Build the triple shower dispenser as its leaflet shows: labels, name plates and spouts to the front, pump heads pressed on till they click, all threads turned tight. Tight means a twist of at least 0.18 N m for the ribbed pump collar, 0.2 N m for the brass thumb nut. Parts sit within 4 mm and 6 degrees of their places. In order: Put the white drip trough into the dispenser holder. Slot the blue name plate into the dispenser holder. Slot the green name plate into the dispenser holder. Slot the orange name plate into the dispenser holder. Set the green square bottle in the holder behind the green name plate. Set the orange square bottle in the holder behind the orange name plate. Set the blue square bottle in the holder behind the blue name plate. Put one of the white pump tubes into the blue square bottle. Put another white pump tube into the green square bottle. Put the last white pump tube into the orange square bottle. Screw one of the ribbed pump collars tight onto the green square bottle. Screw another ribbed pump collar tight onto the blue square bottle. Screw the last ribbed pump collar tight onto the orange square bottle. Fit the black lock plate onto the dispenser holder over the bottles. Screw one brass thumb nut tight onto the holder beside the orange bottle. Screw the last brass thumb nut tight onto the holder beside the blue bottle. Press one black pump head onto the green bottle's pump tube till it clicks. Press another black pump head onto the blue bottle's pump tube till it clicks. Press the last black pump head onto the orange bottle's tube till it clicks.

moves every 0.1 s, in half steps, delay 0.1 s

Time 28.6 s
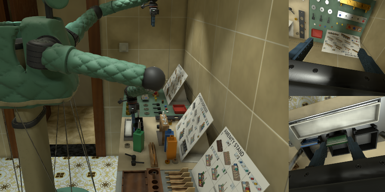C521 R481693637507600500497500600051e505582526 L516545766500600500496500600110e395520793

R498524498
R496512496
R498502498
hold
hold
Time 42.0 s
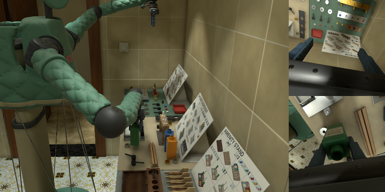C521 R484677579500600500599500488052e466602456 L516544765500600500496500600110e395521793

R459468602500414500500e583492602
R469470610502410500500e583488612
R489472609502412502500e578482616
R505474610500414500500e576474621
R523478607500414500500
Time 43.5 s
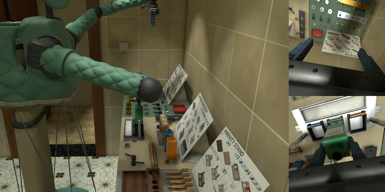C521 R490672637500600500496500600052e501591514 L516544765500600500497500600110e395520793

R496538498502502500500
R496546498
R496540498
R498526498
R498512498
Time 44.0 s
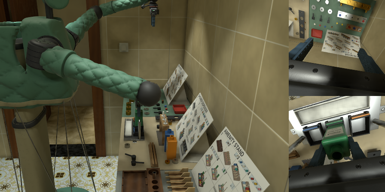C521 R490680637500600500497500600052e499597514 L516545766500600500496500600110e395520793

hold
hold
hold
R498498498500500500510
R498498498500500500508
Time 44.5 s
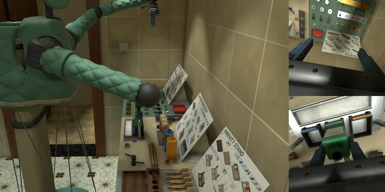C521 R490683637500600500497500600052e499598514 L516545765500600500496500600110e395521793

hold
hold
R498492496
R498466496
R498436498
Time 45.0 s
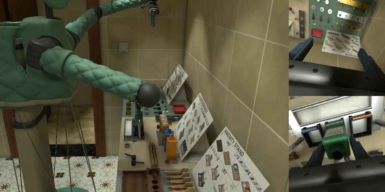C521 R490682637500600500497500600060e499598514 L516545765500600500497500600110e395520793

R500414496500506500500
R505408484500516500500
R522412453500534502500
R538426422500548504503
R551448397502554506500
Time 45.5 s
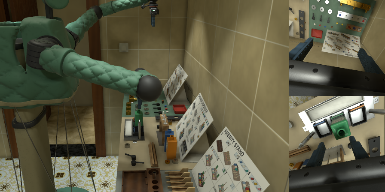C521 R493661631500600500514500599060e500588508 L516545766500600500497500600110e395520793

R559466383502556506500e461482394
R560484379502558506500e455486396
R561492383502558504500
R563498383502558504500
R561502385502556504500
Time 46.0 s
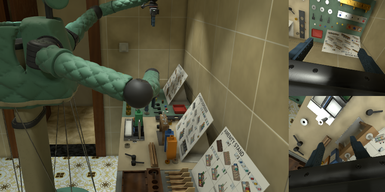C521 R509655601496600504561499579063e489583479 L516544765500600500497500600110e395521793

R561506385502556504500
R561510383502556502503
R562514381504558502500
R563516383504558502500e449498442
R563520385504556502500
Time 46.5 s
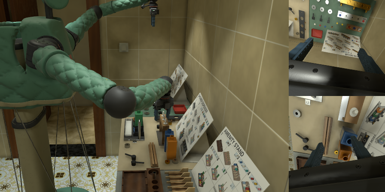C521 R526658572496599509592500539066e473583457 L516545765500600500497500600110e395521793

R555526397504552500500
R542538422504542500500
R524544455502526498500
R509528486500512498500
R502510496
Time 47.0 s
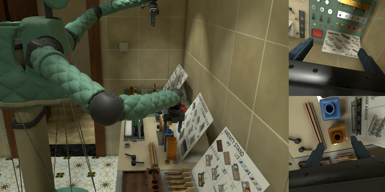C521 R537666553499599513600500505066e462585446 L516544765500600500496500600110e395521793

hold
hold
R496522500500498500500
R496548504
R496560506
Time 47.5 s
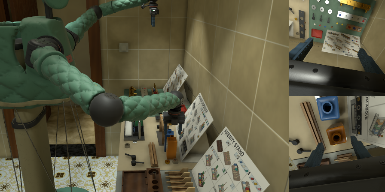C521 R537671552499599513600500503066e462586447 L516544765500600500497500600110e395521793

R498552506
R500546504
R496542504502500500460e513520519
R496526502502500500460
R498508500500500498460
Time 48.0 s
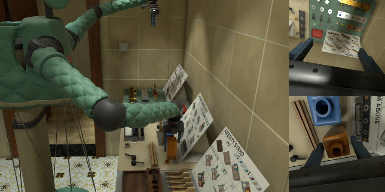C521 R537684554499599513600501504064e463592450 L516545765500600500497500600110e395521793

R498498498500500498460
R498494496500500500490
R498470494500500500490
R496438494500498500490
R492406492
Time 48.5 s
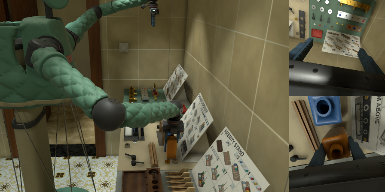C521 R537681554499599513600500504052e463592450 L516545765500600500497500600110e395521793

R484386495500500500500
R474372501e499450486
R461370514e502452490
R449376526e504456494
R440386539e510462502
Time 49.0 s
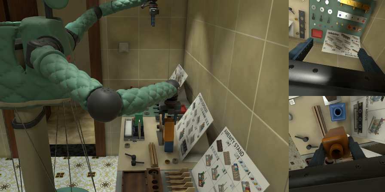C521 R530652555500599513600500504052e461581444 L516544765500600500496500600110e395521793

R434396553
R429406565
R426422578
R426432588
R428444595e561488559
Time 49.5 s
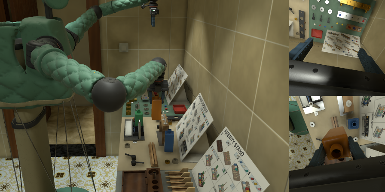C521 R515631569500599513600500504052e465572446 L516544765500600500497500600110e395521793

R433454603e570490573
R437466611e576492584
R439476617e581498602
R448486621e581504614
R454498622e576514619
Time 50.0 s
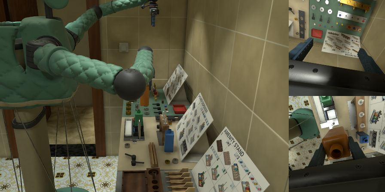C521 R497620600499599513600500504052e482569465 L516545765500600500496500600110e395521793

R462510622e570516625
R468518622
R476536617
R481548615
R491566605
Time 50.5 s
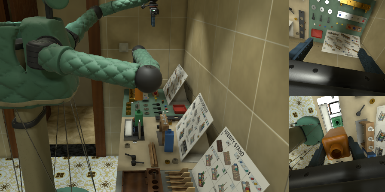C521 R489627632499599512600500504052e499573496 L516545766500600500496500600110e395521793

R496580592
R500596578
R501608562e503562570
R502614540
R503614526
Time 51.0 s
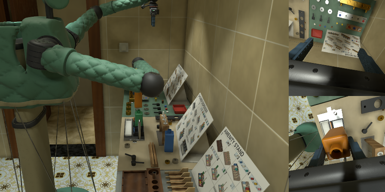C521 R489651654499599513600500504052e503587521 L516545766500600500497500600110e395520793

R501604512
R500580504
R500542498
R500512496
hold
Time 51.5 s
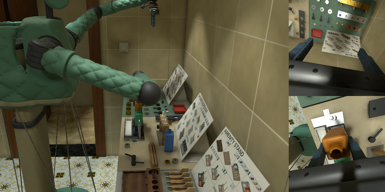C521 R489672658499599513600500504052e501600526 L516544765500600500496500600110e395520793

hold
hold
R500516496500502500500
R500536496
R498548498
R498542498
